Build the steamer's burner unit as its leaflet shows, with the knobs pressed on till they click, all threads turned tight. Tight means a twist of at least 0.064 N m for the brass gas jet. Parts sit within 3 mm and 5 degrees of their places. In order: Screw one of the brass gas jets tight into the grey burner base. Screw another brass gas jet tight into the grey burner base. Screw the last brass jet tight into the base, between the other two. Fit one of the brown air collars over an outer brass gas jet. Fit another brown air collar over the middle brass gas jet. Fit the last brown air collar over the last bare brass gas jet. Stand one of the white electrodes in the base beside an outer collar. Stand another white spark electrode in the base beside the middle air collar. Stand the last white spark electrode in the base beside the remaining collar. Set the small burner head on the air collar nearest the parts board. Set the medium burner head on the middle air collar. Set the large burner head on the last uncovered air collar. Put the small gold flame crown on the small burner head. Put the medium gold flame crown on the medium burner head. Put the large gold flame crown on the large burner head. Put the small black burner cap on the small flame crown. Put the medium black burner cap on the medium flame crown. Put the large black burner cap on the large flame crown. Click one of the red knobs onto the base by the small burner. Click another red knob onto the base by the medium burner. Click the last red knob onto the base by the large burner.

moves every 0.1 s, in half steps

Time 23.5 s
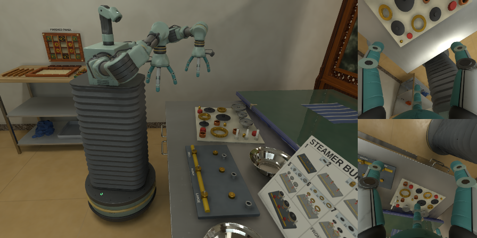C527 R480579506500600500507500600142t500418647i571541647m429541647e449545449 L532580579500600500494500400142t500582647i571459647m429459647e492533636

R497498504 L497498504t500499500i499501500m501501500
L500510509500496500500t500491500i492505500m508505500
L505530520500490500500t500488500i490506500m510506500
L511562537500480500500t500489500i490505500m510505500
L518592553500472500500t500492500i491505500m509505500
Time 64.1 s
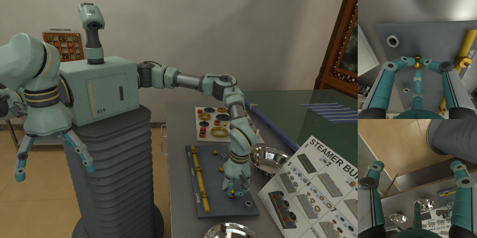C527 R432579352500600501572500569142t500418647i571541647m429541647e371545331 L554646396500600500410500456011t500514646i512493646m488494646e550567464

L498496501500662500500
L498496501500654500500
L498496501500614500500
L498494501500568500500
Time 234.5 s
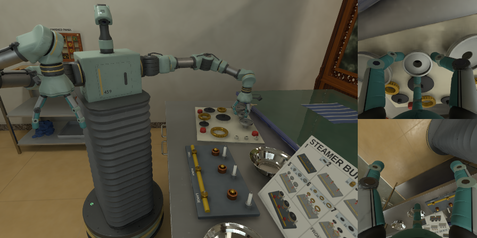C527 R409579406500600500583500556142t500418647i571541647m429541647e344544395 L608644563500600501528500404062t500540647i534481647m467481646e543566585

Lt500489498i485509496m514508496
Lt500489497i486508496
L497484499
L497464499
L497438499
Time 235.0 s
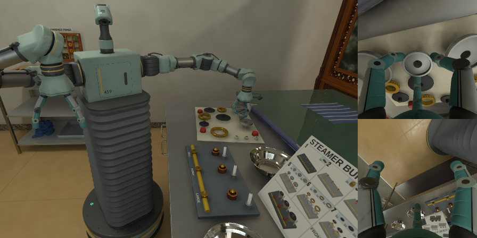C527 R409579406500600500583500556142t500418647i571541647m429541647e344545395 L608641563500600501528501404060t500539646i533481646m467481646e543566585

L495416498
L483408477
L461412441
L441432404
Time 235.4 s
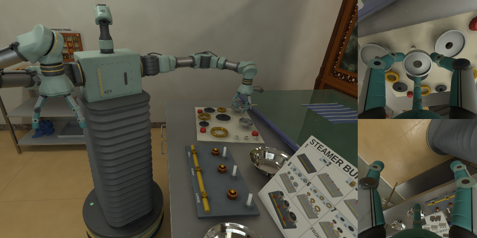C527 R409579406500600500583500556142t500418647i571541647m429541647e344545395 L605628558500600500528500404060t500539646i533481646m467481646e541565588

L426456376
L417476360
L411490354
L411496352
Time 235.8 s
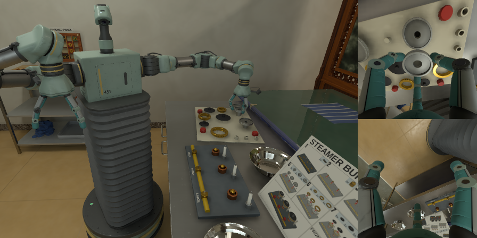C527 R409579406500600500583500556142t500418647i571541647m429541647e344544395 L593625536501600501528501404060t500539646i533481646m467481646e542564587

L411500352498500501500
Re502502499 L411500352e535486433
L411498352
L411496352
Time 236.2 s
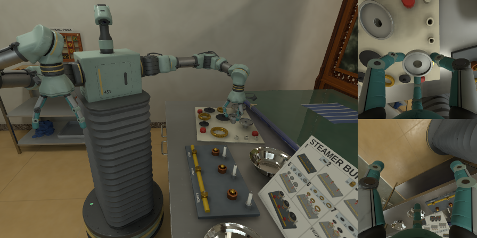C527 R409579406500600500583500556142t500418647i571541647m429541647e344545395 L579625513501600501528500404060t500539646i533481646m467481646e546563578

L409498353
L409500353
L409500353i487509496
L411500354
